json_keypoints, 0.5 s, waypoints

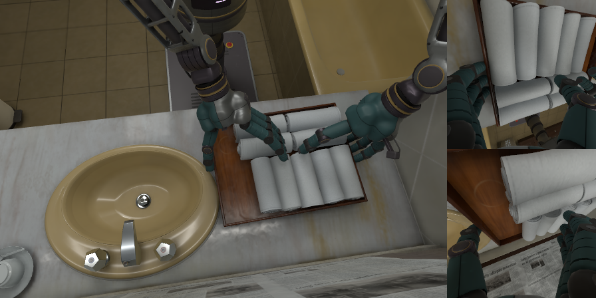R 761 32 104, 52 32 -79, -2 93 36, 202, tips 0 -121 231, 37 116 235, 0 116 235, -37 116 235. L 770 315 100, 10 -33 -94, 2 -94 34, 176, tips 0 103 232, 37 -101 234, 0 -101 234, -37 -101 234. Camera 1023 -86 914, -34 7 -94, 14 99 2
{"right": {"points": [698.8, -6.2, 198.8, 763.6, -71.2, 63.7, 759.2, 135.4, 144.1], "thumb": [0.0, -121.5, 231.0], "index": [36.8, 116.4, 234.7], "middle": [0.0, 116.4, 234.7], "ring": [-36.8, 116.5, 234.7]}, "left": {"points": [758.1, 355.4, 212.9, 771.2, 223.2, 133.4, 768.2, 407.3, 67.4], "thumb": [0.0, 102.9, 232.0], "index": [36.8, -100.6, 234.1], "middle": [0.0, -101.0, 234.4], "ring": [-36.8, -101.4, 234.3]}}

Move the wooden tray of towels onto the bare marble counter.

{"right": {"points": [696.2, 19.0, 172.1, 762.9, -33.6, 35.4, 753.3, 161.6, 123.9], "thumb": [0.0, -74.4, 241.7], "index": [36.8, 116.3, 234.7], "middle": [0.0, 116.3, 234.7], "ring": [-36.8, 116.3, 234.7]}, "left": {"points": [758.0, 344.9, 181.9, 771.2, 216.4, 105.5, 768.4, 383.1, 37.2], "thumb": [0.0, 103.2, 231.4], "index": [36.9, -80.6, 238.1], "middle": [0.0, -75.0, 238.4], "ring": [-36.9, -70.4, 238.3]}}
